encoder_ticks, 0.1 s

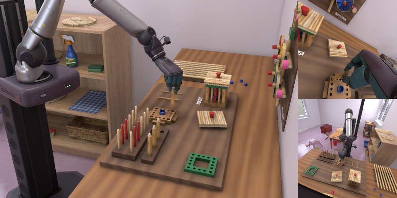R joints -38 33 2 96 -56 29 83, 540 319 139, 5 0 -100, 100 4 5, 2, tips 15 34 124, 16 57 126, 6 45 63, -10 43 56, -22 41 51. Torso joints 671. Base. Camera 1224 -633 684, -58 68 -45, 76 65 0
1611,2423,2070,3140,1407,2379,2988,2,15,34,124,16,57,126,6,45,63,-10,43,56,-22,41,51,671,0,0,2048

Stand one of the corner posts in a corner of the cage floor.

1599,2426,2057,3144,1390,2373,3009,0,17,45,120,18,47,122,6,45,63,-10,43,56,-21,41,52,671,0,0,2048
